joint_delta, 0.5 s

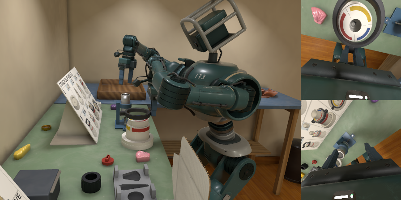R joints 133 75 -104 124 -68 102 95, 338 -307 214, 10 4 -99, -70 -71 -10, 82. L joints 98 14 -79 118 102 -97 -86, 292 -7 142, 0 -1 -100, -20 -98 1, 15. Torso joints 337. Base. Camera 670 922 482, -35 -90 -27, -94 35 5

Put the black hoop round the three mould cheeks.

R504546418337410554682500 L510503491500505510496485 B500500500
